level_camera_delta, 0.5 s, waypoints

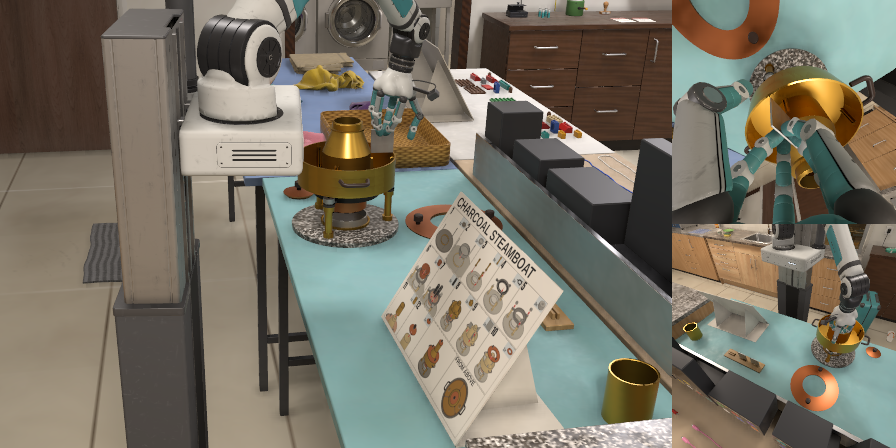R 129 594 1981, -21 98 -3, -97 -21 -13, 47, tips 0 -68 147, 7 -2 146, 8 10 149, -8 10 149, -7 -2 146. Base. Camera 847, 1 39 92, 100 -2 0

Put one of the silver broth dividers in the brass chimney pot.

R500512500500502501486t500500500i492503495m496495497r503497498l509504494 B500500500
